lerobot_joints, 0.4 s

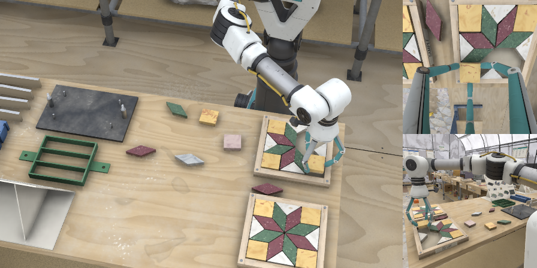R joints 116 -13 -105 47 -65 87 80, 583 238 61, 0 0 -100, -93 38 0, 57, tips 0 -35 199, 31 18 199, -29 17 199. Torso joints 231. Base. Camera 1601 257 1446, -57 -21 -79, -34 94 -1
{"j1.pos": 115.7, "j2.pos": -13.3, "j3.pos": -105.4, "j4.pos": 47.4, "j5.pos": -65.1, "j6.pos": 87.4, "j7.pos": 80.1, "grip.pos": 33, "thumb_x.pos": 0.0, "thumb_y.pos": -35.2, "thumb_z.pos": 199.3, "index_x.pos": 31.3, "index_y.pos": 17.9, "index_z.pos": 199.4, "middle_x.pos": -29.1, "middle_y.pos": 17.3, "middle_z.pos": 198.7, "t1.pos": 230.9, "forward.pos": 0.0, "left.pos": 0.0, "turn_left.pos": 0.0}

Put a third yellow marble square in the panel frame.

{"j1.pos": 115.6, "j2.pos": -13.9, "j3.pos": -105.4, "j4.pos": 46.7, "j5.pos": -65.1, "j6.pos": 87.5, "j7.pos": 79.8, "grip.pos": 24, "thumb_x.pos": 0.0, "thumb_y.pos": -27.0, "thumb_z.pos": 198.0, "index_x.pos": 20.4, "index_y.pos": 9.5, "index_z.pos": 196.6, "middle_x.pos": -22.2, "middle_y.pos": 14.0, "middle_z.pos": 197.0, "t1.pos": 231.0, "forward.pos": 0.0, "left.pos": -0.1, "turn_left.pos": 0.0}
